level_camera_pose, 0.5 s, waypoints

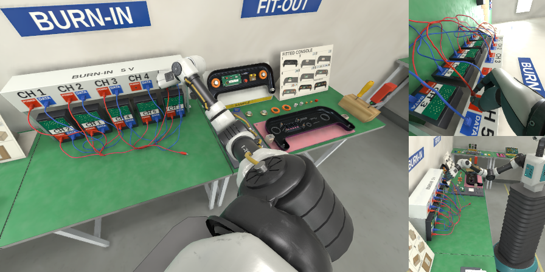R -174 444 682, -23 70 68, -95 0 -32, 1, tips 16 35 124, 16 57 126, 7 45 63, -10 42 56, -22 42 51. Base. Head -49 49. Camera 688, 1 76 65, 100 -2 0
R457611421477570568405500468001t500500500i500500500m500500500r500500500l500500500 B500500500 E500500

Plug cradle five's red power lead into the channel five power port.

R457611421477570568405500468000t501508498i501491497
